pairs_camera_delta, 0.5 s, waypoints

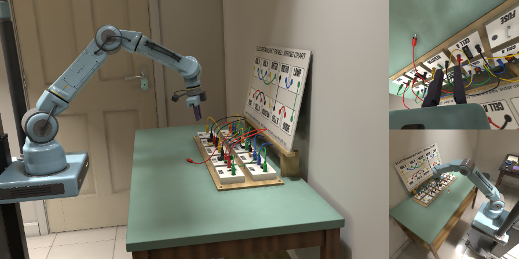R 18 -55 1603, 19 96 22, 22 -26 94, 21. Base. Camera 1304, -6 -97 -25

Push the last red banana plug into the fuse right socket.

position x=-15 y=-19 z=-28 rotation rx=+6.3 ry=+9.1 rz=+18.2
